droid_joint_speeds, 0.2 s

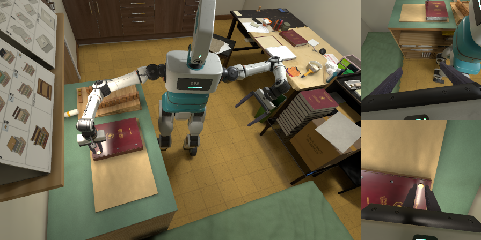R joints 47 72 -33 80 75 -102 166, 433 -553 82, 0 0 -100, 25 -97 0, 27. L joints 55 106 -35 123 -41 80 -43, 307 292 258, 13 -58 -80, -93 -35 10, 128. Torso joints 376. Base. Camera 986 -248 1151, -58 14 -80, 8 99 12

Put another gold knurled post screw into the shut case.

[-0.05, 0.51, 0.02, 0.26, 0.41, -0.05, -0.89, 0.76, 0.01, 0.01, 0.00, 0.01, 0.01, 0.00, 0.01, 0.00, 0.000, 0.000, 0.000, 0.00]
